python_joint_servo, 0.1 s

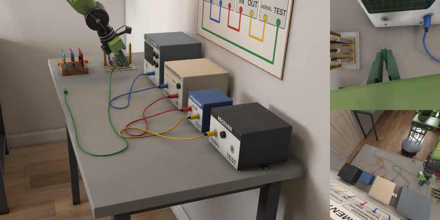R joints -18 50 91 15 10 -19, 1016 313 854, 46 19 -87, 38 -92 0, 12. Torso joints 595. Base. Camera 885 -1241 1344, 17 90 -40, 98 -18 2
arm.servo_j([-0.306, 0.865, 1.580, 0.253, 0.182, -0.326])
arm.gripper.move(0.012)
torso.move(0.595)
base.move(0.000, 0.000, 0.000)

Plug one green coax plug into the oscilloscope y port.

arm.servo_j([-0.319, 0.887, 1.535, -0.021, 0.199, 0.032])
arm.gripper.move(0.000)
